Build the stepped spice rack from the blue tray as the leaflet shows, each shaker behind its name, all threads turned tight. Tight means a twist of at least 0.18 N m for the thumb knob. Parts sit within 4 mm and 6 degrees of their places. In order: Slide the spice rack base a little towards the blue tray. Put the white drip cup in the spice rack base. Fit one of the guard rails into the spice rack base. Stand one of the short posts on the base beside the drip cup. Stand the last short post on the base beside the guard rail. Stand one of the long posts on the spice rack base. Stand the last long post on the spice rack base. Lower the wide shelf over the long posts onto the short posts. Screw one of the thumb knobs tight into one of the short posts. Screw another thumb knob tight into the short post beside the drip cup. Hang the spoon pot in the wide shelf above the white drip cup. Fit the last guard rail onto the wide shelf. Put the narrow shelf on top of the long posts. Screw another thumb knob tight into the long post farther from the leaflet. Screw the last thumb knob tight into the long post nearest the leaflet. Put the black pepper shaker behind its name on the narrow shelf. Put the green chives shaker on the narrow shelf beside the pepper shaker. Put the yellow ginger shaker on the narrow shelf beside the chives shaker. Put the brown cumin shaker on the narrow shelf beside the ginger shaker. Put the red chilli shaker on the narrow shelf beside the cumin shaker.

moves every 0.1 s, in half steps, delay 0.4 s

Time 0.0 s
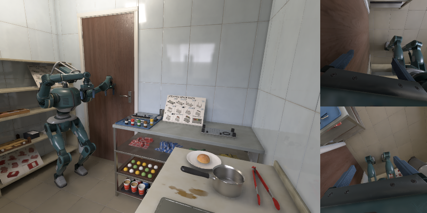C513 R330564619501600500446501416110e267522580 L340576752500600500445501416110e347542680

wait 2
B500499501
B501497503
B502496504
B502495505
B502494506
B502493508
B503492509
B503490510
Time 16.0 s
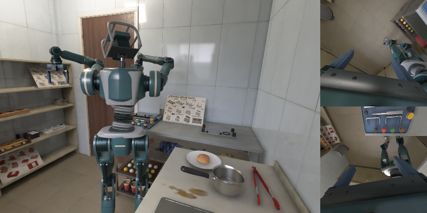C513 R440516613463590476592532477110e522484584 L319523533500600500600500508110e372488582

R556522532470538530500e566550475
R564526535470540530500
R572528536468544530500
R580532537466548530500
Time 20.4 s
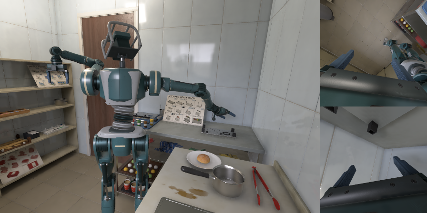C513 R660591584588546511471535589110e572529526 L319523533500600500600500508110e371489582

R502514452516530512500e498514486
R500512454515528512500
R498512457513526510500
R497510461513524510500
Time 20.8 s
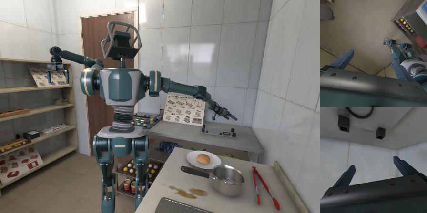C513 R661594574584554496492518598110e572532523 L319522533499600500600500508110e371488582

R497510463511522510500
R496508467509520509500
R496508469509518507500
R498508473507516507500
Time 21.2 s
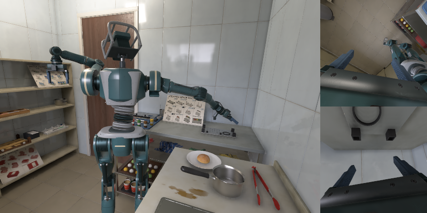C513 R661596564577562486512508599110e572533521 L319523533499600500600500508110e371489582

R497506477507512507500
R496504485505510505500
R496504487504508503500
R499502492502506502500
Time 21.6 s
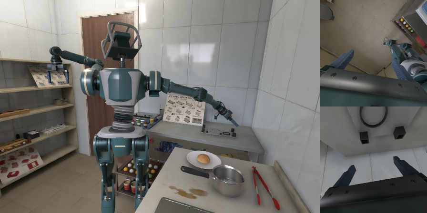C513 R661598557571568480525502597110e571535519 L319523533499600500600500508110e371489582

R501502494
hold
hold
R498510500502500500460
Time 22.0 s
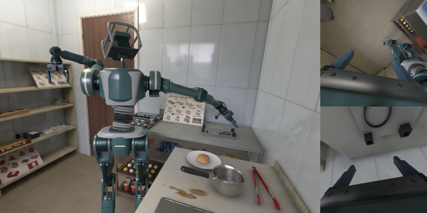C513 R660599554567571478532499595110e571535518 L319523533499600500600500508110e371489582

R500524500502500500460
R500542502500500500460
R501554504500498498460
R499562504500498498460
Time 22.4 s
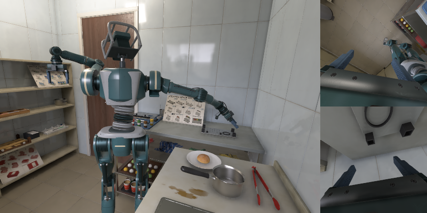C513 R660600553566571478533499594110e571535518 L319523533500600500600500508110e371489582

R499562504500498500460
R499550506500498500466
R499538504
R500526502
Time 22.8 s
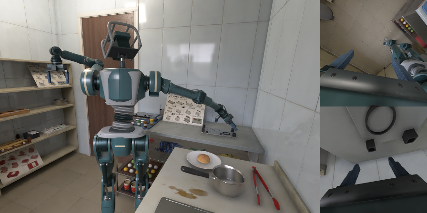C513 R660609554567571478533498595074e569543522 L319523533500600500600500508110e371489582

R500514500
R500506500
hold
hold
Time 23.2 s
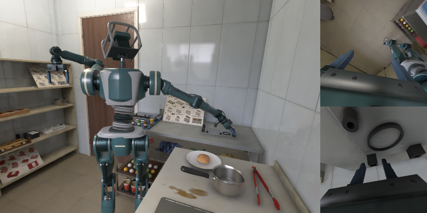C513 R660620554567571479532499595036e566550529 L319523533500600500600500508110e371489582

hold
R500500500500500500464
hold
hold
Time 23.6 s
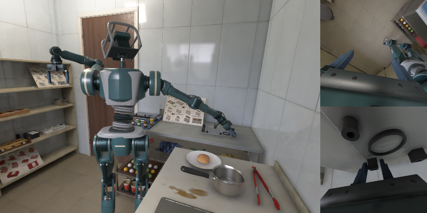C513 R660621554567571479532499595036e565551529 L319523533500600500600500508110e371489582

hold
hold
hold
hold
hold
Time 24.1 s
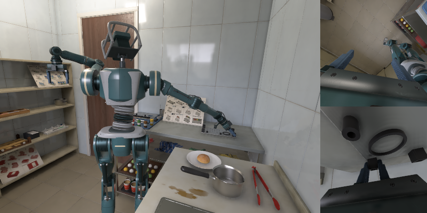C513 R660621554567571478532499595025e565551529 L319523533499600500600500508110e371489582

R496500497500502500500
R491500493500506500500
R480500485500512500500
R471500478500516500500
R465500477502518500500
R461500477502520502500
R459500476502522502500
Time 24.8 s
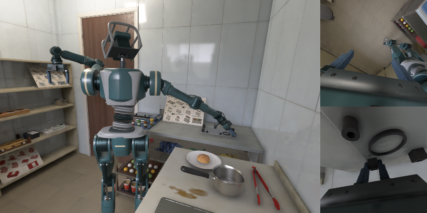C513 R659621553566571476535499594024e566550527 L320522533499600500600501508110e371489582

R459500478502522502500
R458500480502522502500
R458500480502522502500
R458500480500522502500
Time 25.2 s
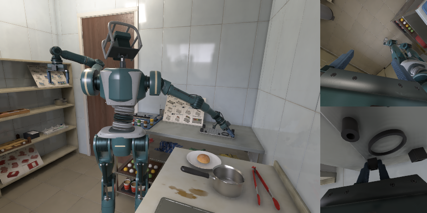C513 R652621548563571468546498589024e567548521 L320522533499600500600501508110e372489582

R456500480502524502500
R456500482502524502500
R458500482502524502500
R465500487502518500500
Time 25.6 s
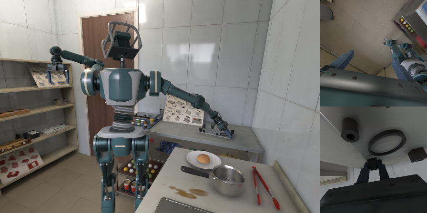C513 R647621545560571462555498583025e568546518 L319522533499600500600501508110e371489582

R473500490502516502500
R480500495
hold
R490500499500506500500
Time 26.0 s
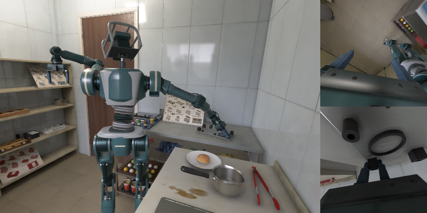C513 R640621541554571455565498576025e568545515 L319522533499600500600501508110e371489582

hold
hold
R492500499502506500536
hold
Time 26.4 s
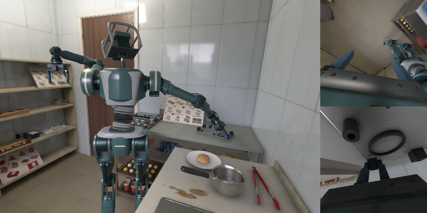C513 R639621541553571454566499575025e568545515 L319522533499600500600501508110e371489582

R494498499500504500500
hold
hold
hold
hold
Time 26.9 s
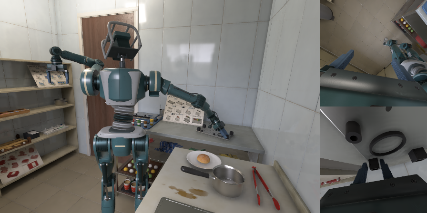C513 R638621541552571454567498574046e568545515 L319523533500600500600500508110e371489582

R500492500
R500484500
R495472505502502500500e504486488
R488464513504502499500
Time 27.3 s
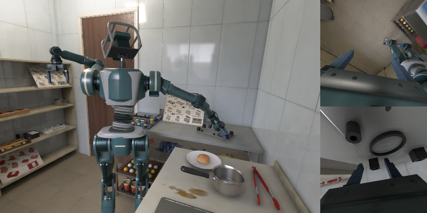C513 R638621541552571453568499573061e568545515 L319523533500600500600500508110e371489582

R470466530510506497500
R451474548517510496500
R435480562521514495500
R428484569523516495500
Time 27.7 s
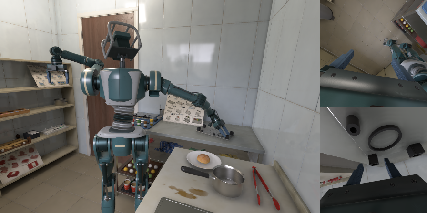C513 R637615542552572454568497573061e569542513 L319523533499600500600501508110e371489582

R425484575525516495500
R425484575525518495500
R425486575525518497500
R425486575525518497500
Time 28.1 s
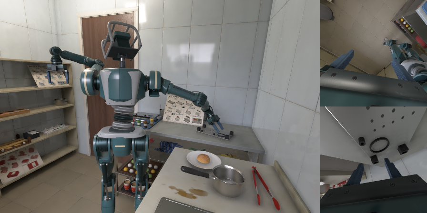C513 R624610555551577460575484565061e569542511 L319523533499600500600501508110e371489582

R423484574525518497500
R423484574524518499500
R425484575524518499500
R425486575524518499500
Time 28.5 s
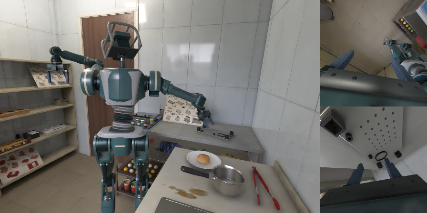C513 R608606571548582468581471550061e568545516 L319523533499600500600501508110e371489582

R425486575524518501500
R423484574524518501500
R425484575524520501500
R425484575524520503500
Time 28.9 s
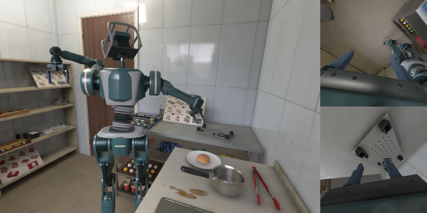C513 R592603587546586477587462533061e566551524 L319523533499600500600501508110e371489582

R425484575524520503500
R423484574524520503500
R424484572522520503500
R426484573522520505500
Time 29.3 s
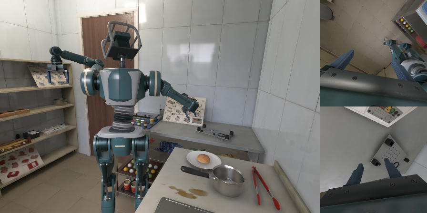C513 R575599603542590486591460512061e559559536 L319523533499600500600501508110e371489582

R425484575524520505500
R425484575522520505500
R423484574522520505500
R423484574521520507500
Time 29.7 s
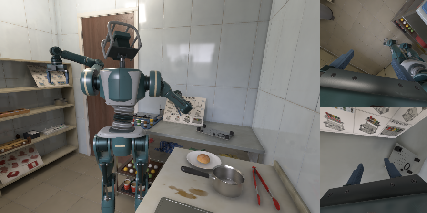C513 R559595619538592495592462492061e549565550 L319523533499600500600501508110e371489582

R423484574521520507500
R425482575521520509500
R423482574521520509500
R423482574521522509500
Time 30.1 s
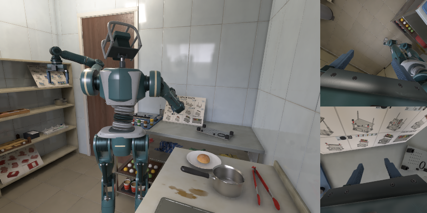C513 R542592635534594504591469472061e537567563 L319523533499600500600501508110e371489582

R423484574521522509500
R425482575521520511500
R426482573519520511500
R426484571519520511500
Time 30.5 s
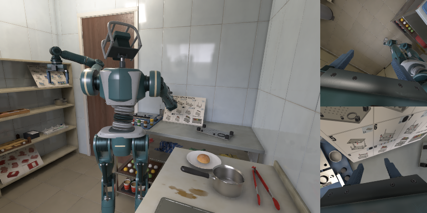C513 R526588651529595513586480454061e523564575 L319523533499600500600501508110e371489582

R435498562517516510500
R451516548513512508500
R474542529507508505500
R490560513
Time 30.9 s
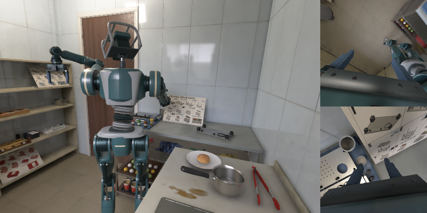C513 R510584667524594522579494439061e509557585 L319523533499600500600501508110e371489582

R498572502
R500574500
R500572500
R500568498
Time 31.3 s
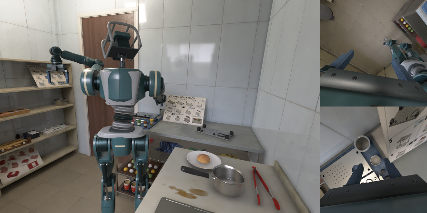C513 R502592674522594526575501433061e502555587 L319523533499600500600501508110e371489582

R500552500
R500532500
R500514500
hold
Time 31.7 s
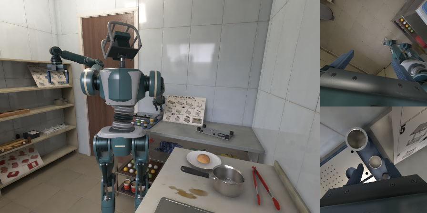C513 R502607674522594526575501434061e501558585 L319523533499600500600500508110e371489582

hold
hold
R500506500
R500514500
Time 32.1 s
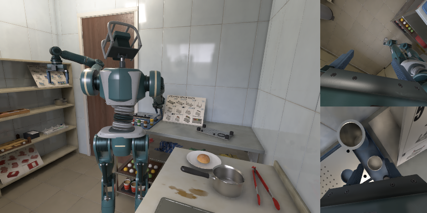C513 R502612674522594526575501434061e500559585 L319523533499600500600500508110e371489582

R500524498
R500530498502500502500
R500532498
R500528498500498500500
R500520500
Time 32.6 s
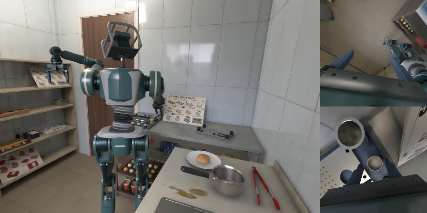C513 R502615674522594526575501434061e500559585 L319523533500600500600500508110e371489582

R500510502500500500500
hold
R500502500
hold
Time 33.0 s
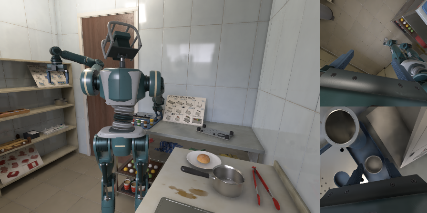C513 R502620674521594527575502434061e499559585 L319523533499600500600500508110e371489582

hold
R498500500500500500460
R500500500500500500460
R500500500500500500460
R500500500500500500490
R500498500500500500490
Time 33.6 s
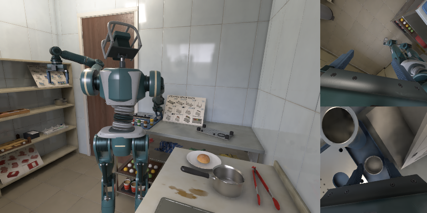C513 R502621674521594527575502434061e499559585 L319523533499600500600500508110e371489582

R500492500500500500490
R500484500
R501466496
R499448492
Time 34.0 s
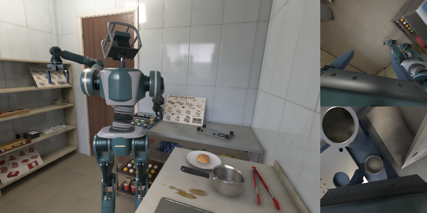C513 R502621674521594527575502434052e499559585 L319523533499600500600500508110e371489582

R494428483500498500500e526516487
R492416473498496500500
R489420460498494500500
R489434448498494500500
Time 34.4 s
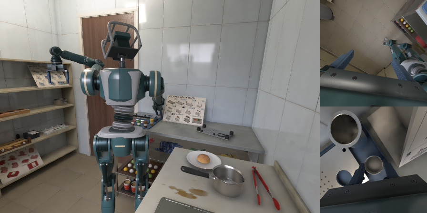C513 R502614673521594527575502434052e501561584 L319523533500600500600500508110e371489582

R491460430498492500500
R491486414498490502500
R499506405498488502500
R509512402498486500500
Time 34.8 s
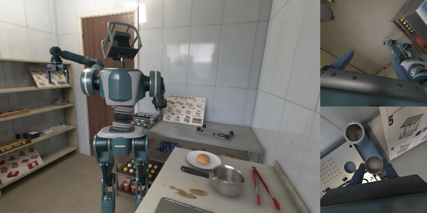C513 R500597665520594528578502437052e506566579 L319523533500600500600500508110e371489582

R521514402498486500500
R529514403498488500500
R539514408498488500500
R548514414498488500500
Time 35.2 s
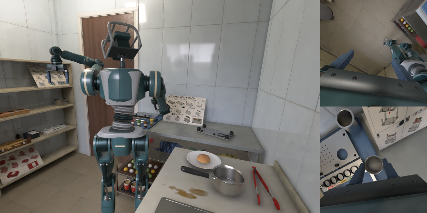C513 R500596646517594529583502444052e514578566 L319523533500600500600500508110e371489582

R556514417498488500500e562508416
R561512422498488500500
R566512428498490500500
R570512433498490500500
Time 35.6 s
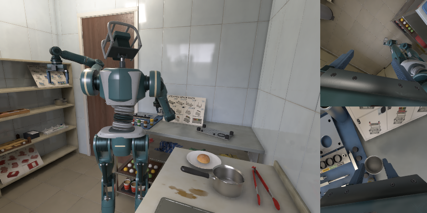C513 R509599624514594531588502453052e524584548 L319523533500600500600500508110e371489582

R573510435500490500500
R575508438500490500500
R579508442500492500500
R582510445498492500500
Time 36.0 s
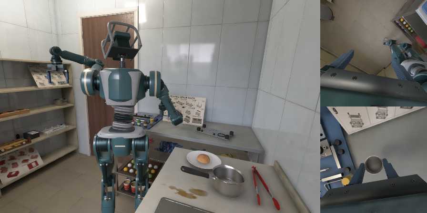C513 R522601610513594531592501460052e537583529 L319523533500600500600500508110e371489582

R584508447498492500500
R586508449500492498500
R589508452500492498500
R591508452500492500500
